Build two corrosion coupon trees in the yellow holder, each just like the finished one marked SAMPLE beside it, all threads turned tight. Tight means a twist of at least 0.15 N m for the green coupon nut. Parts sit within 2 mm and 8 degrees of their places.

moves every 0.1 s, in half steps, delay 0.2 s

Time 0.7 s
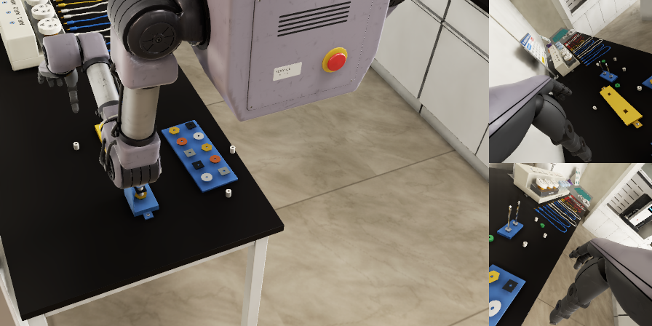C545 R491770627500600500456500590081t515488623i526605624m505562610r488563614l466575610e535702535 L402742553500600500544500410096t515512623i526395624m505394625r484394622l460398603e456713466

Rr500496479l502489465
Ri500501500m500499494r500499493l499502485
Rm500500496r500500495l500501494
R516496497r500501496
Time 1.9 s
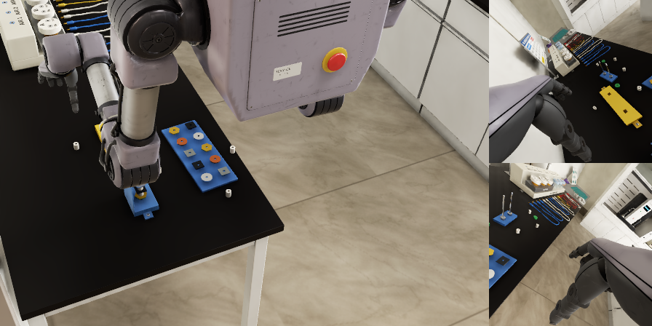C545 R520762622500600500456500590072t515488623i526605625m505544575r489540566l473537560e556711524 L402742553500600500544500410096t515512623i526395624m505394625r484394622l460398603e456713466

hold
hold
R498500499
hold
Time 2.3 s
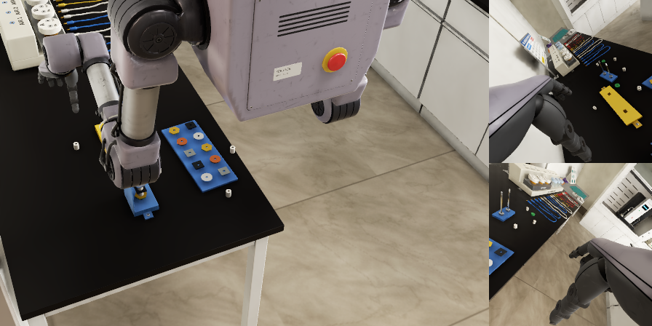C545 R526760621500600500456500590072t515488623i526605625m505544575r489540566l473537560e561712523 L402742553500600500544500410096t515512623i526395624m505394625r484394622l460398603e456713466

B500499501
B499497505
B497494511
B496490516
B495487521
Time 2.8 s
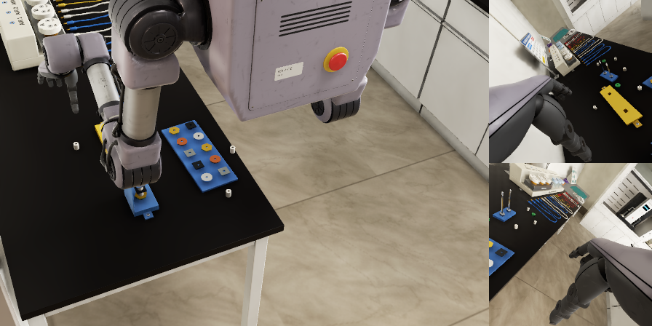C545 R525760621500600500455500589072t515488623i526605625m505544575r489540566l473537560e561712524 L402742551500600500546500411096t515512623i526395624m505394625r484394622l460398603e458713465

B494484527
B493481532
B492477537
R502500501 B491475540
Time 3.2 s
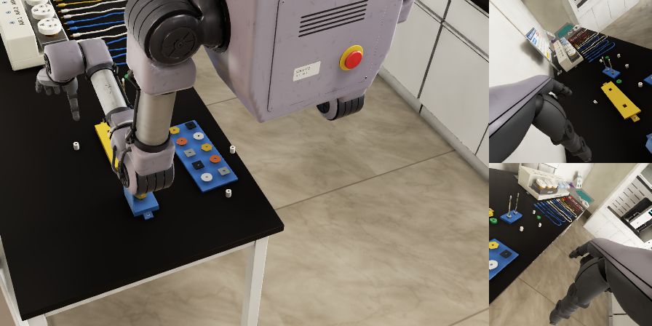C545 R520760622500600500448500585072t515488623i526605625m505544575r489540566l473537560e565712527 L403742542500600500552500415096t515512623i526395624m505394625r484394622l460398603e466713461

B490472545
B490469551
B489466555
B488464559
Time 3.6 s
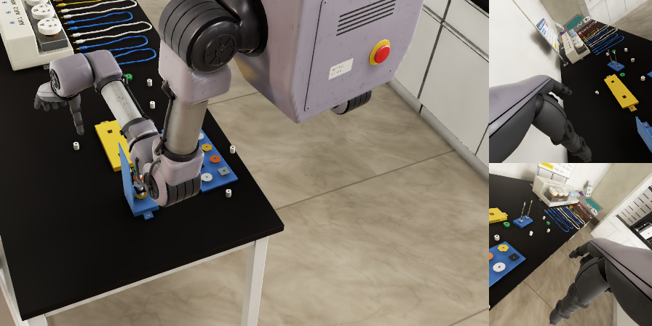C545 R513760622500600500437500577072t515488623i526605625m505544575r489540566l473537560e570712534 L408742527500600500563500423096t515512623i526395624m505394625r484394622l460398603e481713455

B487462561
B487459566
B487458568
B486456571
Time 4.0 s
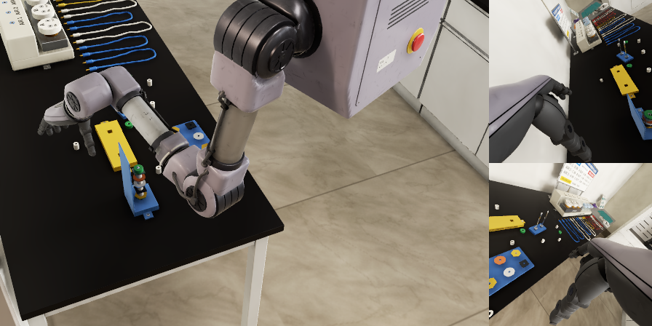C545 R503760621501600500423500564072t515488623i526605625m505544575r489540566l473537560e575712545 L418742508500600500577500436096t515512623i526395624m505394625r484394622l460398603e502713451

B485454574
B485452578
B485451580
B485450580
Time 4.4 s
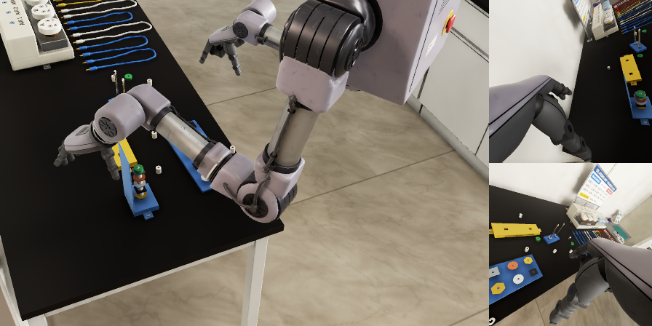C545 R491760617501600500411500545072t515488623i526605625m505544575r489540566l473537560e578712559 L434742487500600500589500455096t515512623i526395624m505394625r484394622l460398603e529713451

B484449583
B484448585
B484448585
B484447585
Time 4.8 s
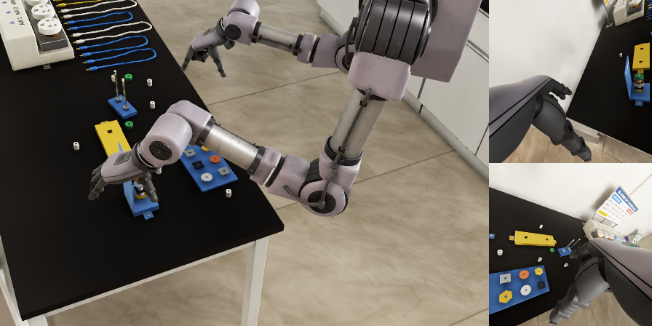C545 R480760609501600500402500521072t515488623i526605625m505544575r489540566l473537560e578712575 L456742469500600500598500479096t515512623i526395624m505394625r484394622l460398603e558713458

B483447585
B483447585
B484447585
B484447586
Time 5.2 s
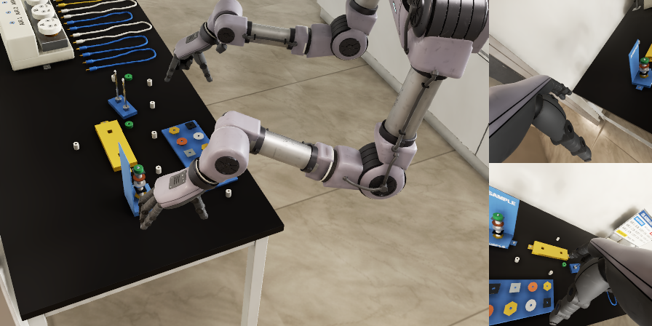C545 R470760598501600500400501495072t515488623i526605625m505544575r489540566l473537560e574712591 L484742457500600500600500505096t515512623i526395624m505394625r484394622l460398603e585713472

B484448584
B484450581
B485451580
B485451580
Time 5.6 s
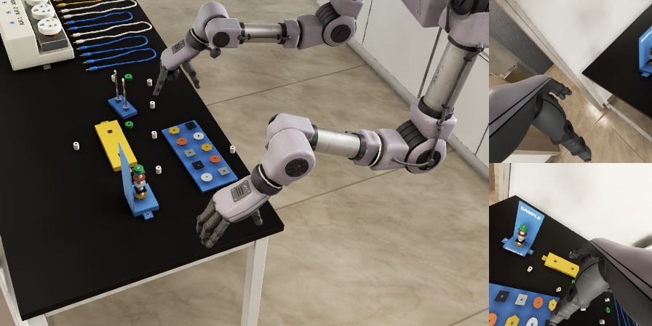C545 R464760586500600500405501470072t515488623i526605625m505544575r489540566l473537560e566712605 L512742453500600500595500530096t515512623i526395624m505394625r484394622l460398603e606713493

B485453575
B486455573
B486457569
B487459566
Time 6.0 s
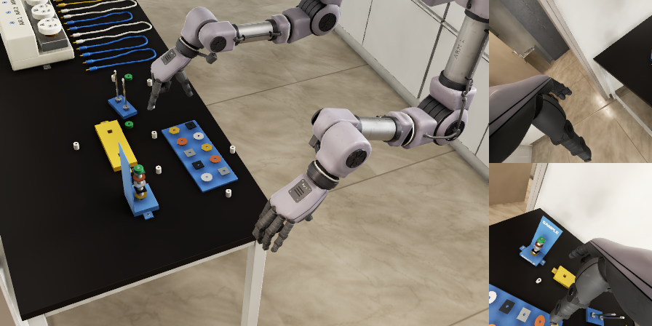C545 R461760574500600501414501449072t515488623i526605625m505544575r489540566l473537560e556712616 L539742456500600500586500552096t515512623i526395624m505394625r484394622l460398603e621713517

B487460565
B488463560
B488467555
B489469552
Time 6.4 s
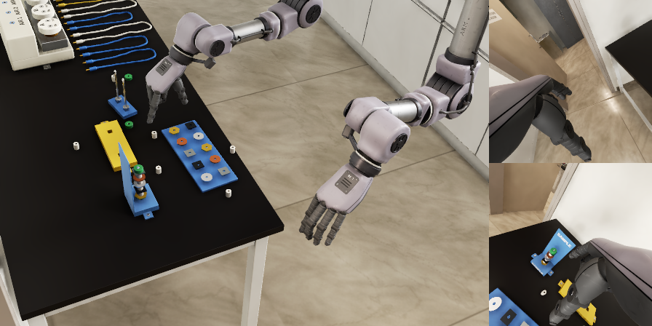C545 R460760563500600501426500433072t515488623i526605625m505544575r489540566l473537560e545712623 L560742462500600500574500567096t515512623i526395624m505394625r484394622l460398603e629713538

B490471548
B491473544
B492477538
B493480533
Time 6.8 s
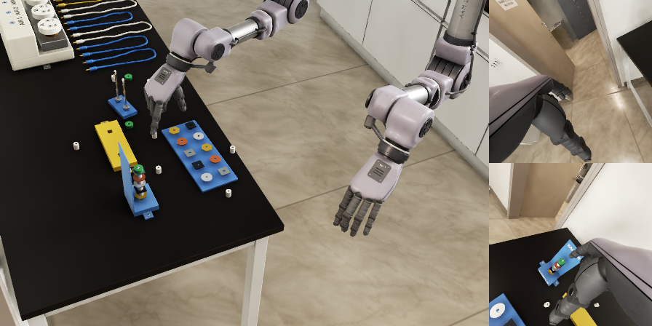C545 R462760555500600500437500423072t515488623i526605625m505544575r489540566l473537560e536712627 L576742470500600500563500578096t515512623i526395624m505394625r484394622l460398603e632713556

B493482528
B494486523
B496489518
B498492513
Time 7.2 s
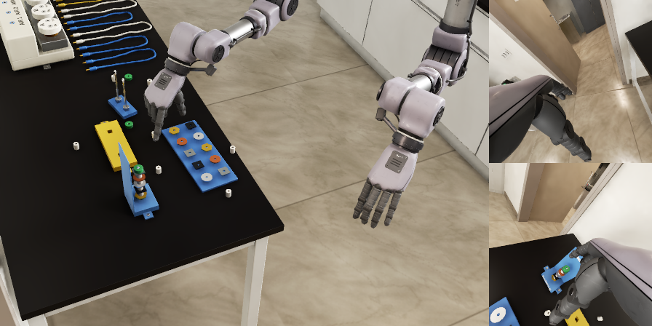C545 R463760550500600500444500417072t515488623i526605625m505544575r489540566l473537560e531712629 L584742476500600500556500583096t515512623i526395624m505394625r484394622l460398603e632713566

B498495508
hold
hold
hold
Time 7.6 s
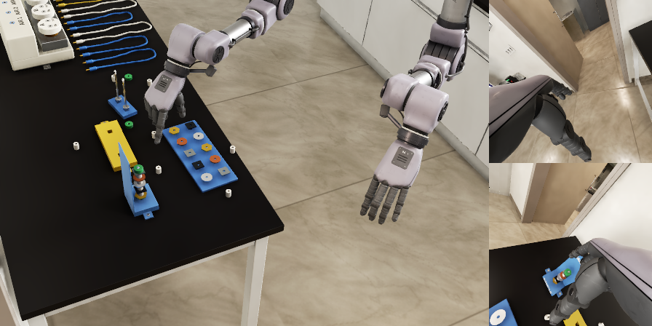C545 R464760549500600500446500416072t515488623i526605625m505544575r489540566l473537560e529712629 L587742478500600500554500584096t515512623i526395624m505394625r484394622l460398603e632713569

hold
hold
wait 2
R500498500e500508500 L500498500e500508497
Re500516500 Le499516496
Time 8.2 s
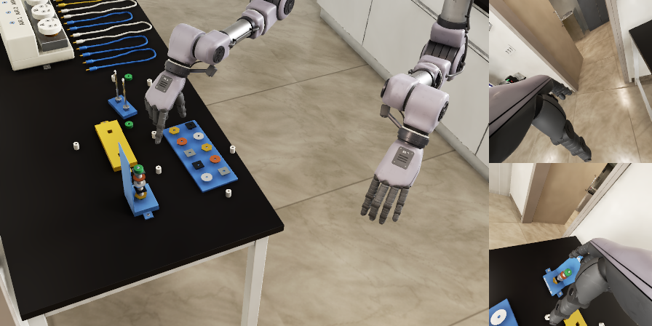C545 R464760548500600500446500416072t515488623i526605625m505544575r489540566l473537560e529712629 L586742478500600500554500584096t515512623i526395624m505394625r484394622l460398603e632713569

Re499522498 Le498522494
Re499526498 Le498524491
Re499530498 Le497528490
Re497532497 Le497530490
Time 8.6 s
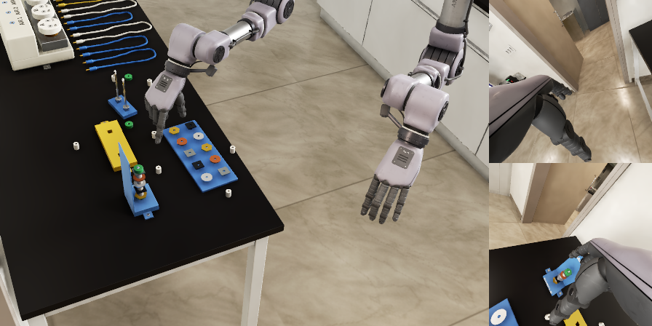C545 R464760549500600500446500416072t515488623i526605625m505544575r489540566l473537560e529717629 L586742478500600500554500584096t515512623i526395624m505394625r484394622l460398603e632717568

Re496536495 Le496534488
Re498538494 Le495536484
Re497540493 Le493538482
Re494538492 Le493536482
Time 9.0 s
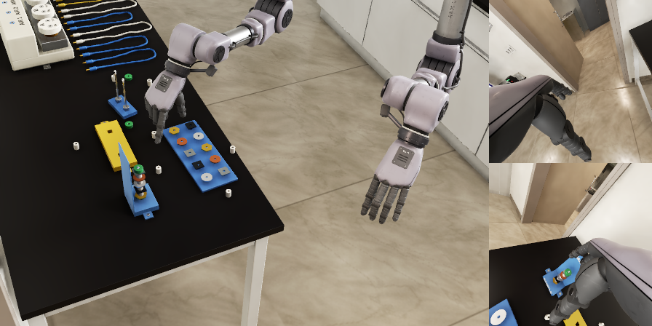C545 R464760549500600500446500416072t515488623i526605625m505544575r489540566l473537560e529725629 L586742478500600500554500584096t515512623i526395624m505394625r484394622l460398603e631724565

Re494538492 Le493536482
Re494538489 Le492534481
Re494538489 Le492534481
Re493538488 Le491534479
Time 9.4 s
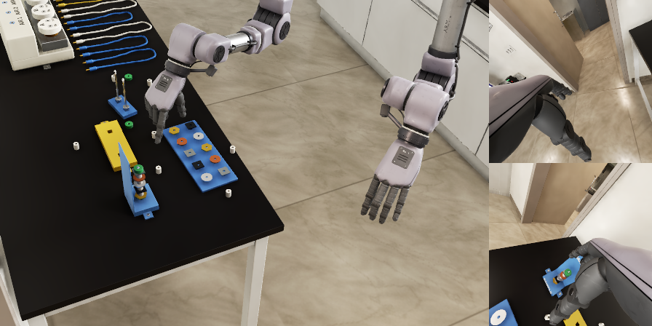C545 R464760549500600500446500416072t515488623i526605625m505544575r489540566l473537560e528733627 L586742478500600500554500584096t515512623i526395624m505394625r484394622l460398603e630732562

Re493538488 Le491534479
Re493534488 Le492530481
Re494528489 Le493524482
Re494520492 Le494518487
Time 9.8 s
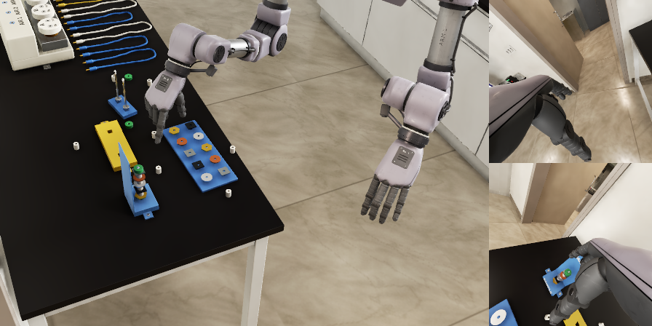C545 R464760549500600500446500416072t515488623i526605625m505544575r489540566l473537560e526741624 L586742478500600500554500584096t515512623i526395624m505394625r484394622l460398603e628740557

R500502500e495516494 L500502500e494516489
Re496512495 Le497512493
R500502500 L500502500
hold
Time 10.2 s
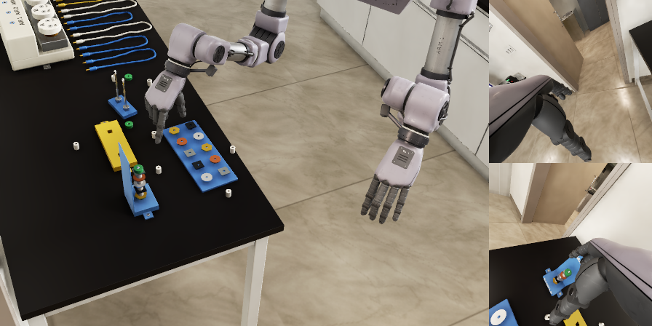C545 R464760549500600500446500416072t515488623i526605625m505544575r489540566l473537560e525745623 L586742478500600500554500584096t515512623i526395624m505394625r484394622l460398603e627743555

hold
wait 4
R488496520497520497500t500503501i500497501
R477492542496540495500t500507501i499493501
R472496554498548494500t500510501i499490501
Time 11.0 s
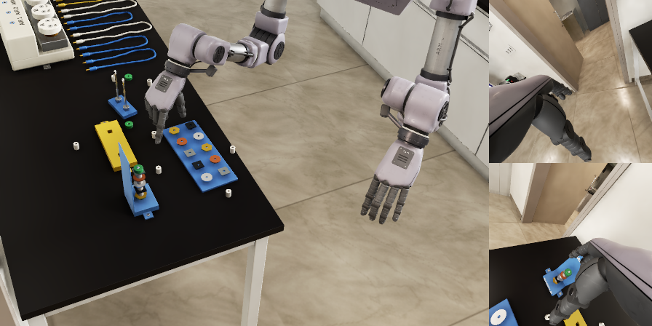C545 R463760549500600500445500417072t515488623i526605625m505544575r489540566l473537560e525745624 L586742478500600500554500584096t515512623i526395624m505394625r484394622l460398603e627743555

R472502551495546494500t500511500i499490500
R472504548493546495500t500510499i499490498
R470506552496548495500t500510493i499490493
R472506554496548495500t500510489i499490489
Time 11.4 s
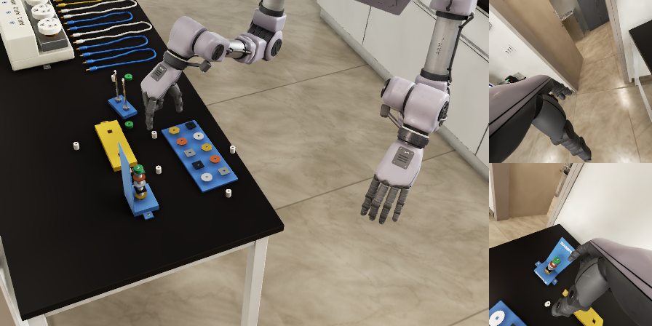C545 R458759560504600495419501441054t515500624i525593626m505544575r489540566l473537560e523746633 L586742478500600500554500584096t515512623i526395624m505394625r484394622l460398603e627743555

R473508553495548497500t500510485i499491486
R475508551493546498500t500510490i499491491
R473508553493548498500t500510495i499491495
R472508551493548498500t500502500i500499500
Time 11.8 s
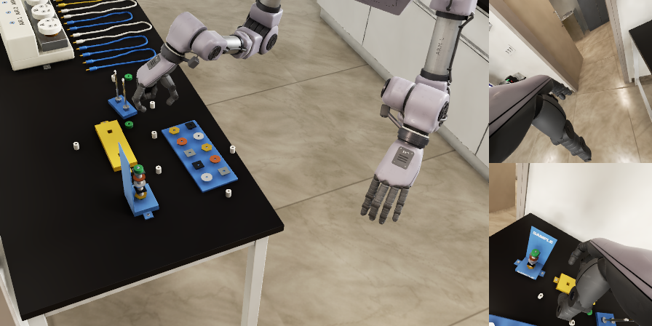C545 R452761571505599489404502474033t515513611i524579612m505544575r489540566l473537560e520746642 L586742478500600500554500584096t515512623i526395624m505394625r484394622l460398603e627743555

R473510550493546498500t500510498i499491497m500500497r500500498l500501498
R475512551494546499500t500503500i500497500m500499500r500500499l500501500
R475512551493548501500t501505498i500495498m500499500
R475510549493546501500t501508497i499492497m500500498r500500498l500500498
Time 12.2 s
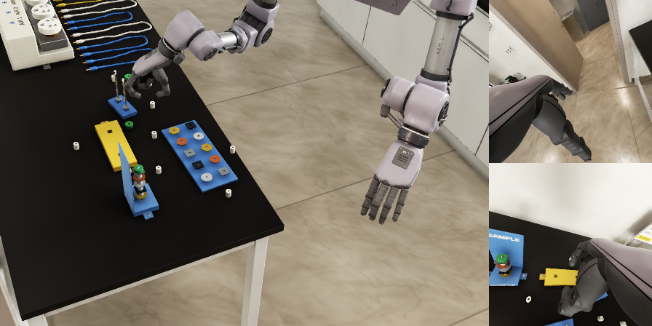C545 R446763582501598482400503509020t515522608i523570609m505544573r489540565l473538559e516745650 L586742478500600500554500584096t515512623i526395624m505394625r484394622l460398603e627743555

R475510551493548501500t500499500i500500501m500501500r500500501l500499500
R475512551494548502500t500499501i500499501r500500501
R475512551494548502500t499495502i500505502m500500502
R476512550495548504500
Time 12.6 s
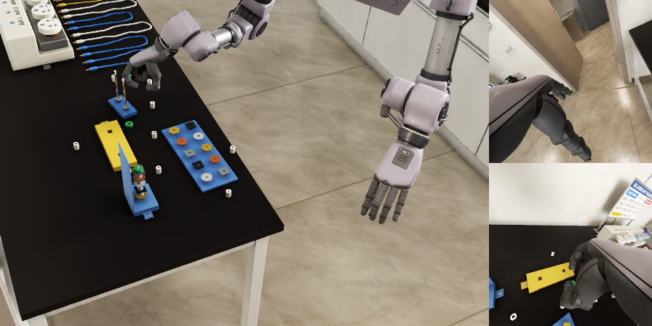C545 R440765593493597477410504543013t516527607i523566608m505544573r489540565l473538558e513743656 L586742478500600500554500584096t515512623i526395624m505394625r484394622l460398603e627743555

R475514549494548505500
R475516549494548505500
R475514549495546504500
R477514547497546505500
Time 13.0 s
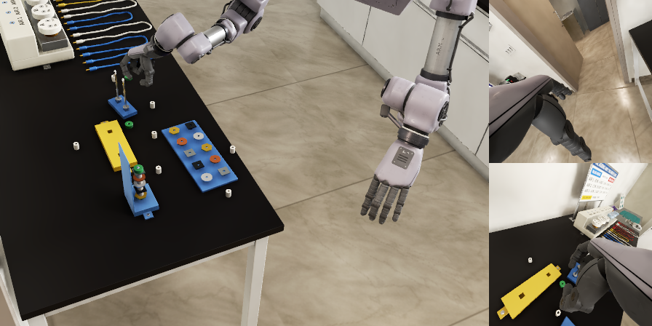C545 R434768604482596477431505572018t515523609i523569609m505544574r489540566l473537559e508741660 L586742478500600500554500584096t515512623i526395624m505394625r484394622l460398603e627743555

R477516547497546505500
R477518547495548507500
R475518546496548508500
R477520545498548507500
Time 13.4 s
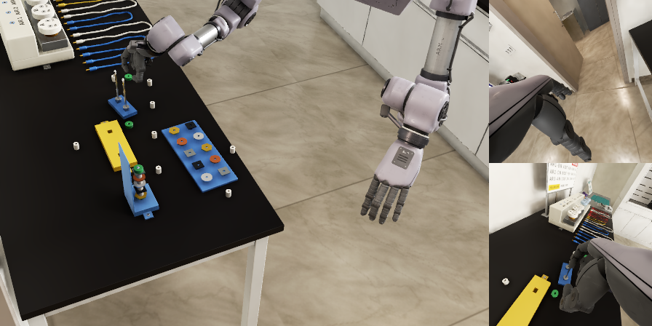C545 R428771615471594482460505591018t515523609i523569609m505544574r489540566l473537559e504739662 L586742478500600500554500584096t515512623i526395624m505394625r484394622l460398603e627743555

R477522545498548507500
R477524542498546507500
R479528538499544506500
R486530527501538504500
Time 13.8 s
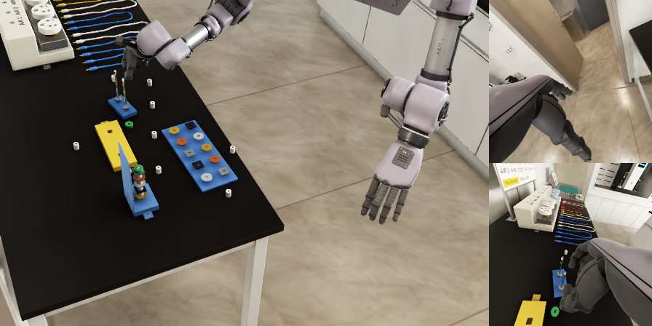C545 R423776625461592492495507600018t515523609i523569609m505544574r489540566l473537559e499737661 L586742478500600500554500584096t515512623i526395624m505394625r484394622l460398603e627743555

R490526516501530504500
R497522505500516503500
R501518502
R503512500
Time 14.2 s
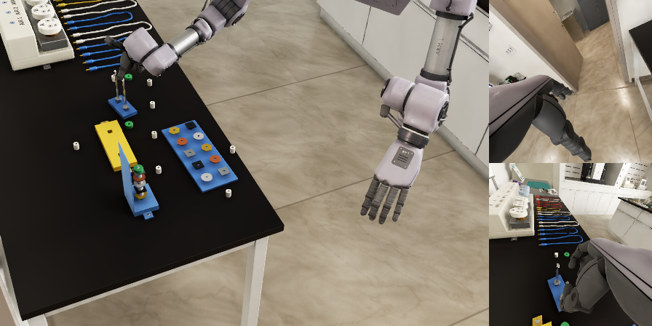C545 R419782630457590503521507598018t515523609i523569609m505544574r489540566l473537559e497737656 L586742478500600500554500584096t515512623i526395624m505394625r484394622l460398603e627743555

R500504500
hold
hold
hold
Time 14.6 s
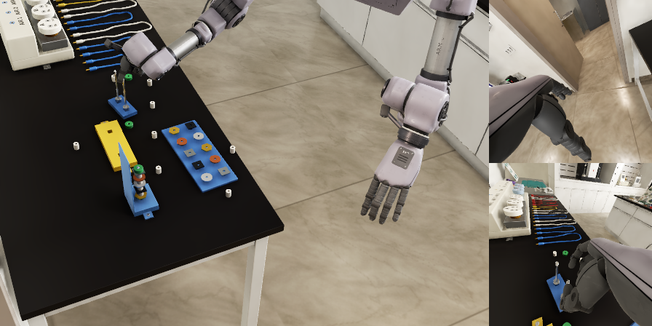C545 R420784631457590503521507597018t515523609i523569609m505544574r489540566l473537559e497737656 L586742478500600500554500584096t515512623i526395624m505394625r484394622l460398603e627743555

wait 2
R500512500
R500526500
R502548499
R500564500
R503574500
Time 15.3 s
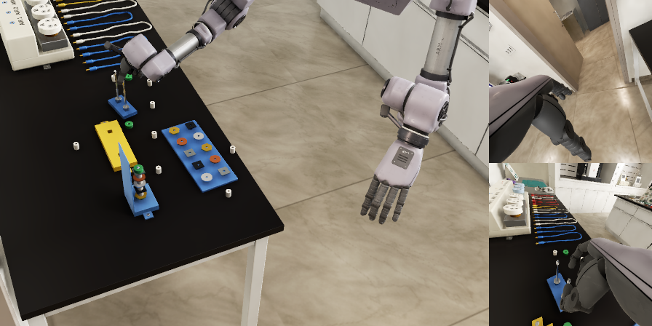C545 R419788631456590503521507597018t515523609i523569609m505544574r489540566l473537559e499738653 L586742478500600500554500584096t515512623i526395624m505394625r484394622l460398603e627743555

R500572500
R500572500
R502572499
R503564500
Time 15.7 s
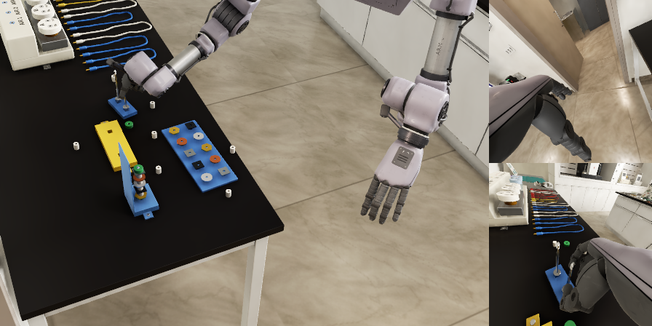C545 R419803631457590503521507597018t515523609i523569609m505544574r489540566l473537559e501740646 L586742478500600500554500584096t515512623i526395624m505394625r484394622l460398603e627743555

R502552499t500502500i500499500
R500536500t500505500i499495500
R500522500
R500510500i499495500
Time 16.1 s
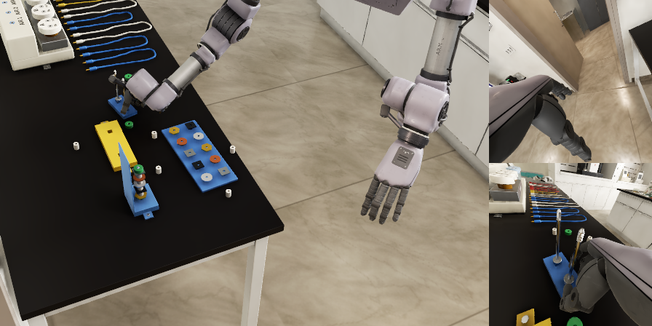C545 R420816631457590503521507597017t515524609i523569609m505544574r489540566l473537559e500739638 L586742478500600500554500584096t515512623i526395624m505394625r484394622l460398603e627743555

Ri500495500
Ri500495500
Rt500501500i500495500
Ri500501500
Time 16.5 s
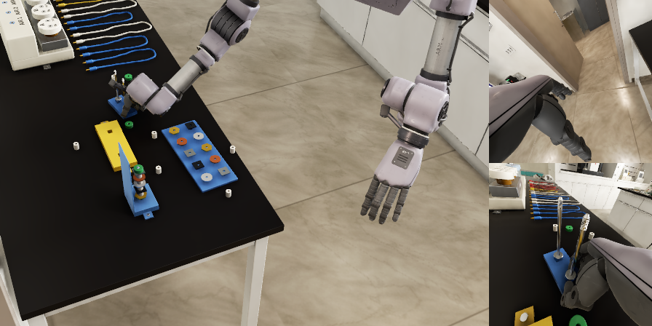C545 R419818630456590503521507597009t516528608i522562609m505544574r489540566l473537559e500739637 L586742478500600500554500584096t515512623i526395624m505394625r484394622l460398603e627743555

Ri500499499
Rt500504499i500497498m500500497r500500498l500501498
Rt500505499i499494498r500500497l500500497
Rm500500497
Rt500506499i499494498m500500497r500500497l500500498
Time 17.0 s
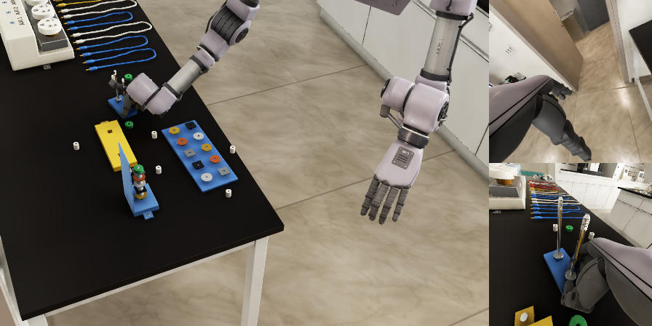C545 R419818630456590503521507597008t516529607i522560609m505544572r489540564l473538557e500739637 L586742478500600500554500584096t515512623i526395624m505394625r484394622l460398603e627743555

Rm500500497r500500497l500500498
R503496500i499494498m500500497l500500498
R503488500m500500497r500500497l500500498
R501478502m500500497l500501498
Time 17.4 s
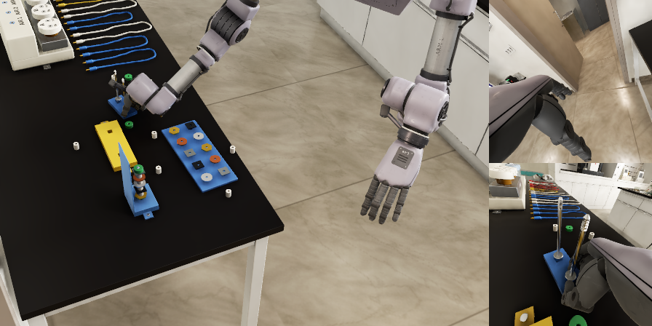C545 R419818630456590503521507597007t515530608i522559609m505544568r489540561l473537555e500739638 L586742478500600500554500584096t515512623i526395624m505394625r484394622l460398603e627743555

R499470498500496500500t502503499i500496498m500500497r500501497l500501498
R494470487500478500500i500497498m500501498r500501499l500501499
R491474476500458500500r500502500l500501500
R489480468500448500500t501504499i500496498r500501500l500501500
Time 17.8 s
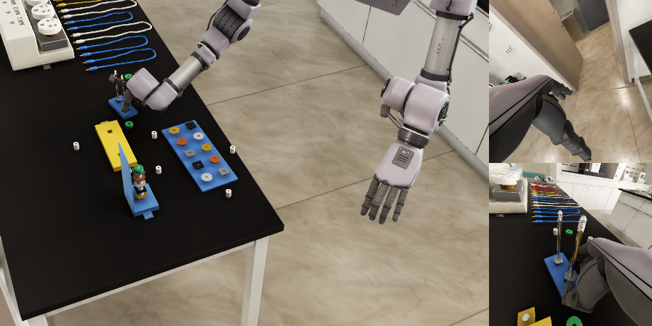C545 R419812629456590500514507599007t515529608i522559610m505544565r488541558l473538553e502740643 L586742478500600500554500584096t515512623i526395624m505394625r484394622l460398603e627743555

R487488464500448500500t501505498i500495497r500501499l500501499
R486492460501448502500t501506498i500494497m500500499
R487492459498448501500r500501499
R489496460498448501500t501507498i500494497l500501499
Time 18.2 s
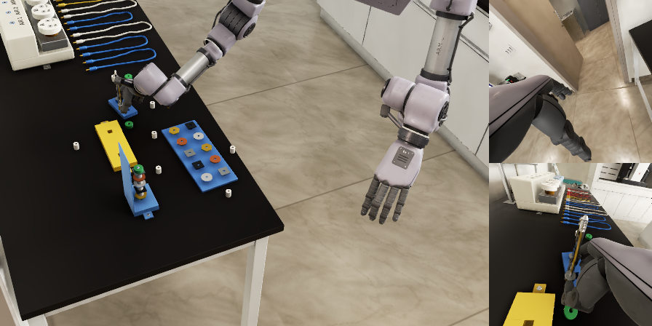C545 R416809621460590484475506597008t516529608i522559609m505545564r488542557l472540552e506742649 L586742478500600500554500584096t515512623i526395624m505394625r484394622l460398603e627743555

R484496461500446500500m500500499r500500499
R484498459500446500500r500500499
R483500457498448501500
R486506460497448500500
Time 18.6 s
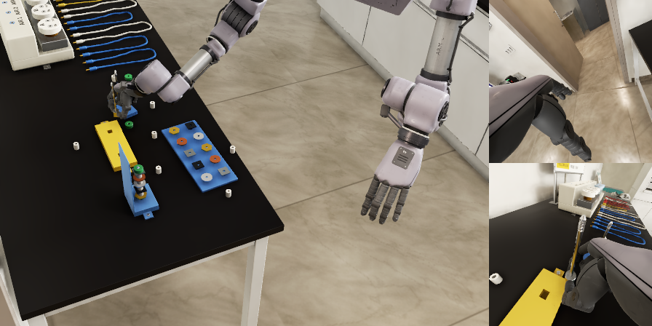C545 R414808611470590470439507579007t515530608i522559609m505545563r488543556l472540551e507742654 L586742478500600500554500584096t515512623i526395624m505394625r484394622l460398603e627743555

R485508463499450498500
R487510472500458500500
R492514481498468501500
R498518491497482500500
